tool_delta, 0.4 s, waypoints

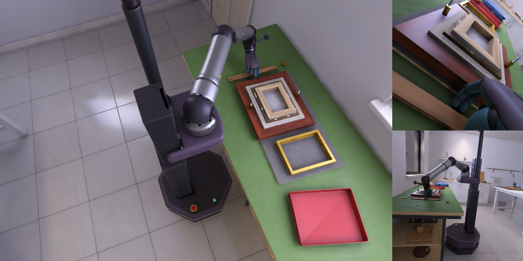R 289 1154 948, 0 100 0, 26 0 -97, 41, tips 15 19 124, 23 75 125, 6 76 125, -10 41 64, -21 39 58. Base. Camera 1989, -4 90 44, 100 4 0

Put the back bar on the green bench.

R500501468500500500479t501514498i500493499m500493499r500500498l501501498 B500500500
